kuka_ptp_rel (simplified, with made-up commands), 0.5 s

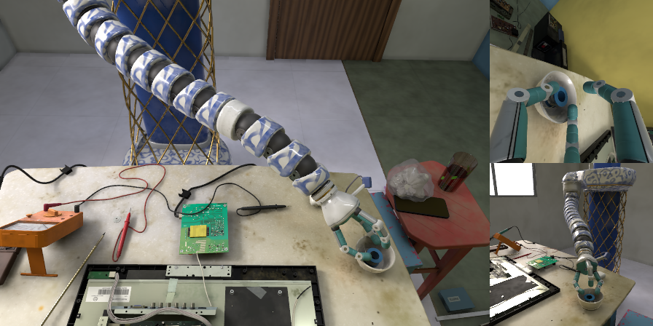R joints -41 26 -6 3 -10 -8 68, 824 630 62, 60 68 -41, 78 -41 46, 42, tips 0 -30 146, 26 15 146, -23 16 146. Torso joints 303. Camera 1216 318 749, -68 2 -73, 0 100 2

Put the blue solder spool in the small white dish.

PTP_REL {A1 1.11, A2 0.14, A3 -0.77, A4 -0.04, A5 -1.06, A6 -0.12, A7 0.91}
GRIP(46.8)
SET_middle({middle_x -0.9, middle_y -0.5, middle_z -0.2})
SET_torso({t1 30.0})
